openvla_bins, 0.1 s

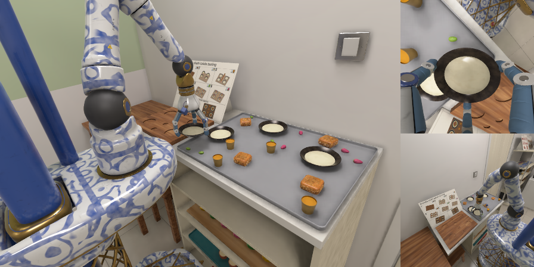R -30 -18 875, 13 88 46, -80 -19 58, 111, tips 0 -67 147, 54 32 147, -53 31 147. Base. Camera 460, -11 -88 -46

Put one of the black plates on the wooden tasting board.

113 122 143 128 122 126 173 128 128 128 128 128 128 128 128 128 128 128 128
